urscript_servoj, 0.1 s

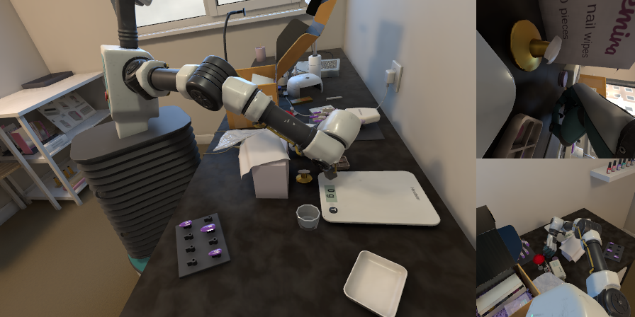R joints -46 108 50 4 97 -28, 438 -529 754, 60 46 -66, -64 76 -5, 0, tips 17 38 106, 19 52 108, 6 45 64, -10 42 57, -22 42 52. Torso joints 137. Base. Camera -16 -1055 1195, 32 77 -55, 87 -47 -16
servoj([-0.7990, 1.8780, 0.8799, 0.0711, 1.6931, -0.4819])
rq_move(255)
set_thumb([0.017, 0.038, 0.106])
set_index([0.019, 0.052, 0.108])
set_middle([0.006, 0.045, 0.064])
set_ring([-0.010, 0.042, 0.057])
set_little([-0.022, 0.042, 0.052])
set_torso([0.137])
set_base([0.000, 0.000, 0.0000])

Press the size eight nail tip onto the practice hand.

servoj([-0.8113, 1.8827, 0.8716, 0.0741, 1.7006, -0.4782])
set_thumb([0.018, 0.042, 0.104])
set_index([0.020, 0.047, 0.105])
set_middle([0.006, 0.045, 0.063])
set_ring([-0.010, 0.043, 0.057])
set_little([-0.021, 0.041, 0.052])
set_base([0.000, 0.000, 0.0003])
